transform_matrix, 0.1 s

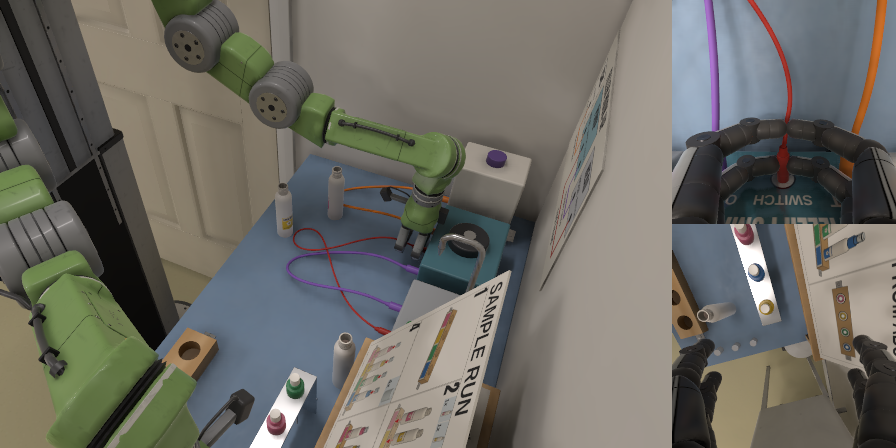R 540 -417 276, 5 3 -100, 97 -22 4, 126, tips 18 -74 147, 18 74 147, -18 74 147, -18 -74 147. L 574 242 44, -6 0 -100, 1 100 -1, 0, tips 19 9 131, 18 -5 131, -18 -11 130, -18 10 130. Base. Camera 710 -512 867, -27 65 -71, 91 42 3
right matrix: 0.217 0.975 0.050 0.540 0.975 -0.219 0.032 -0.417 0.042 0.041 -0.998 0.276; gripper: 0.126; thumb: 0.018 -0.074 0.147; index: 0.018 0.074 0.147; middle: -0.018 0.074 0.147; ring: -0.018 -0.074 0.147
left matrix: -0.998 0.008 -0.057 0.574 0.008 1.000 -0.005 0.242 0.057 -0.005 -0.998 0.044; gripper: 0.000; thumb: 0.019 0.009 0.131; index: 0.018 -0.005 0.131; middle: -0.018 -0.011 0.130; ring: -0.018 0.010 0.130
base: 0.000 0.000 0.000

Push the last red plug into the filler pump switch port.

right matrix: 0.217 0.975 0.051 0.539 0.975 -0.219 0.032 -0.417 0.043 0.043 -0.998 0.276
left matrix: -0.998 0.010 -0.057 0.571 0.010 1.000 -0.003 0.242 0.057 -0.004 -0.998 0.044; gripper: 0.020; thumb: 0.019 0.019 0.131; index: 0.018 -0.019 0.131; middle: -0.018 -0.018 0.131; ring: -0.018 0.019 0.131
